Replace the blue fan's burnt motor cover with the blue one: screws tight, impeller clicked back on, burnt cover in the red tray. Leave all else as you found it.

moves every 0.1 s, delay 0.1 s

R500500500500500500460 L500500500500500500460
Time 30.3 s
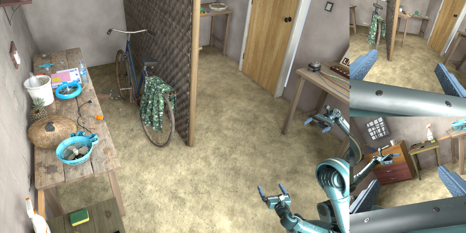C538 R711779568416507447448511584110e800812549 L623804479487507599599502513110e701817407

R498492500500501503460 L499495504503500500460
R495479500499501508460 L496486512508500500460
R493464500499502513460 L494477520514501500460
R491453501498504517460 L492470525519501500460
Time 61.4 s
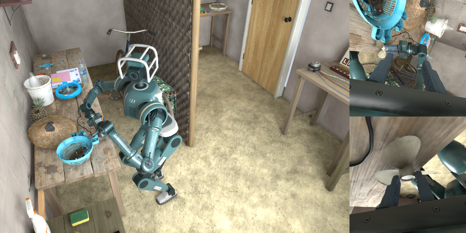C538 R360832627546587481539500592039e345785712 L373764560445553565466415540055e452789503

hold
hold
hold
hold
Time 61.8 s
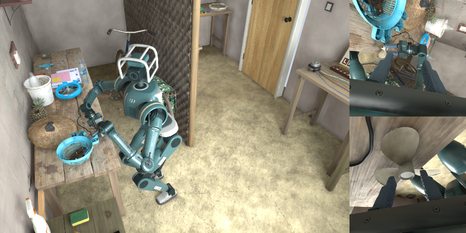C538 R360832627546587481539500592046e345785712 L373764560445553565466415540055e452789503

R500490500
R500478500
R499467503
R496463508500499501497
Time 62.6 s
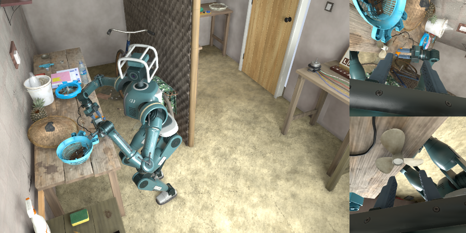C538 R352813640541590484536501593043e348774721 L373764560445553565466415540055e452789503

R473497545502497506500
R472497545502497506500
R472498545502496506500
R473498544502496506500
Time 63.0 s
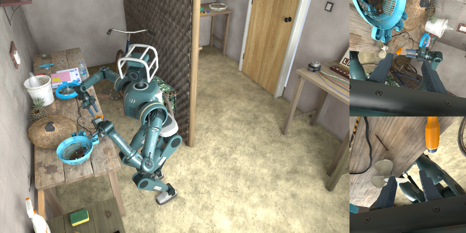C538 R342812657535593487532501595043e355766730 L373764560445553565466415540055e452789503

R473498544503497506500
R474502543503497506500
R478513535502497505500
R484524525501498503500
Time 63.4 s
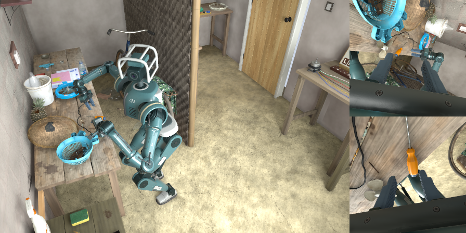C538 R331814677527596492527501596043e365755738 L373764560445553565466415540055e452789503

R492527513501499502500
R498523504
R500513500
hold
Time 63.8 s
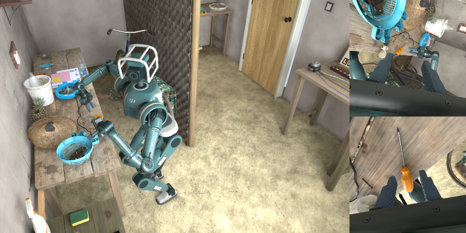C538 R329823681525597493526500597043e365755738 L373764560445553565466415540055e452789503

hold
hold
R504505497500501500500
R509511494500503500500
R513517492500504500500
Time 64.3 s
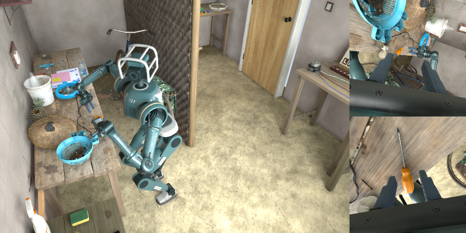C538 R330824680525597493527500596043e365755738 L373764560445553565466415540055e452789503

R514520492500505500500
R512520493500504500500
R507518495500503500500
R503516497
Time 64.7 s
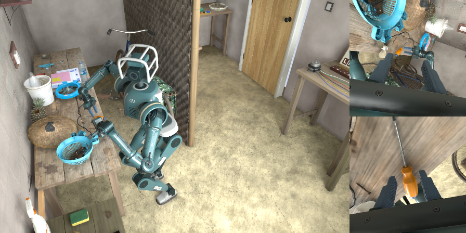C538 R335833677524597492533500595043e364757738 L373764560445553565466415540055e452789503

R501515500
R501512500
R500508500
R500504500
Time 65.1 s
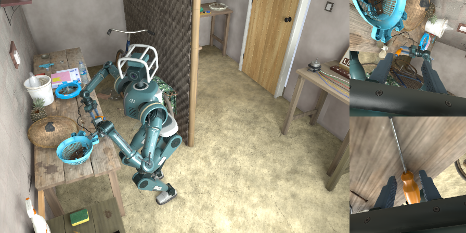C538 R335838676524597492533500594043e364758737 L373764560445553565466415540055e452789503

R500502500
hold
hold
R500500500500500500460
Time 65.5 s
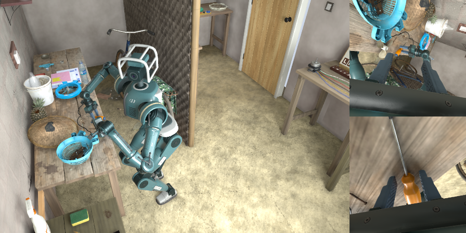C538 R335839676524597492533500594043e363759737 L373764560445553565466415540055e452789503

R500499500500500500460
R500499500500500500461
hold
hold
